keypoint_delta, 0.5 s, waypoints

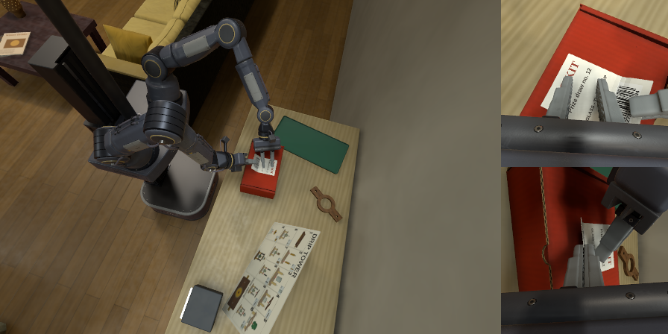R 45 920 436, 79 57 24, 61 -78 -13, 0. L 109 926 428, 9 74 -67, -99 1 -13, 28. Base. Camera 1027, 3 91 41, 100 -4 0

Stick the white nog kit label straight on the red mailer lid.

R500500501492508501507490498 L500504500500500500500500500 B500500500
